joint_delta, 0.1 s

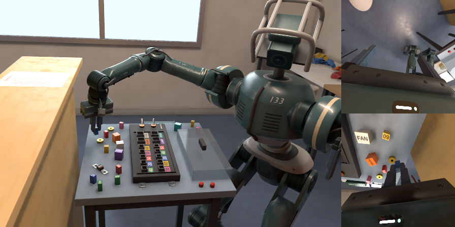R joints 116 48 -124 70 -80 88 -68, 539 -432 84, -3 -21 -98, 100 -9 -1, 13. L joints -11 126 26 91 126 -99 16, 392 408 261, 0 0 -100, 0 -100 0, 110. Torso joints 254. Base. Camera 1020 497 620, -62 -66 -41, -75 66 6

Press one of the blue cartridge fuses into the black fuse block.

R500481502487517528601487 B500500500
